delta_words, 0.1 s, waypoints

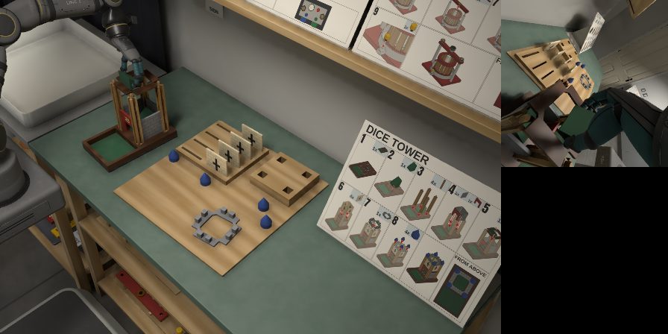R -337 903 1340, -16 97 -16, 66 -1 -75, 51, tips 13 6 105, 20 69 106, 5 69 105. Base. Camera 1119, 0 68 73, 100 0 0

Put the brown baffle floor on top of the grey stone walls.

R down 7 tipaway 0 close 14t501520498i499491498m500489498 B500501500
